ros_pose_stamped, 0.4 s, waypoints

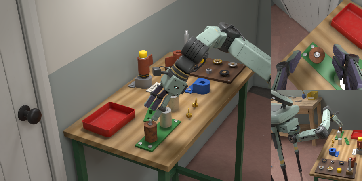R 570 397 127, 38 44 -81, 75 -66 0, 68. Base. Camera -223 1352 867, 59 -65 -47, -76 -64 -7
pose: {position: {x: 0.5697, y: 0.3967, z: 0.1267}, orientation: {x: -0.867, y: -0.392, z: -0.279, w: 0.129}}
gripper: {position: 0.0676}
base: {forward: 0.0000, left: 0.0000, turn_left: 0.000}

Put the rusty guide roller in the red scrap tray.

pose: {position: {x: 0.5812, y: 0.4080, z: 0.0545}, orientation: {x: -0.867, y: -0.393, z: -0.278, w: 0.129}}
base: {forward: 0.0000, left: -0.0001, turn_left: 0.000}
